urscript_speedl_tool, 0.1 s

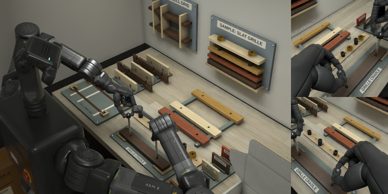R -21 1051 1144, -35 91 23, 53 -1 85, 5, tips 16 33 124, 16 62 125, 7 45 62, -10 42 56, -22 42 51. L -132 1052 1278, 12 91 -40, -97 3 -23, 4, tips 15 -36 124, 16 -66 125, 7 -45 65, -10 -43 57, -21 -41 53. Base. Camera 2040, -3 61 80, 100 6 0

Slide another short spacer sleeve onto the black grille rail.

speedl(in_tool([-0.012, -0.004, 0.005, 0.00, 0.00, 0.00]), a=5) # right
rq_move(255) # right
set_thumb([0.000, 0.000, 0.000]) # right
set_index([0.000, 0.000, 0.000]) # right
set_middle([0.000, 0.000, 0.000]) # right
set_ring([0.000, 0.000, 0.000]) # right
set_little([0.000, 0.000, 0.000]) # right
speedl(in_tool([-0.011, -0.003, 0.005, 0.00, 0.00, 0.00]), a=5) # left
rq_move(255) # left
set_thumb([0.000, 0.000, 0.000]) # left
set_index([0.000, 0.000, 0.000]) # left
set_middle([0.000, 0.000, 0.000]) # left
set_ring([0.000, 0.000, 0.000]) # left
set_little([0.000, 0.000, 0.000]) # left
set_base([0.000, 0.000, 0.00])
